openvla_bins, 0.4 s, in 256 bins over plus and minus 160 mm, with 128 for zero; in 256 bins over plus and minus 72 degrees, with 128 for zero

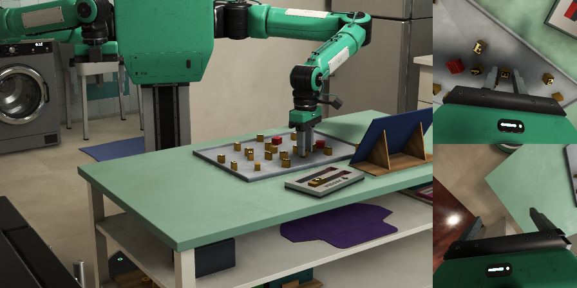R -311 -147 1726, 2 96 29, 99 -5 11, 110. L 254 16 1873, 2 96 29, -58 25 -77, 34. Base. Camera 1450, -2 -96 -29

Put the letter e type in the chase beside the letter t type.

128 128 128 128 128 128 255 128 128 128 128 128 128 0 128 128 128
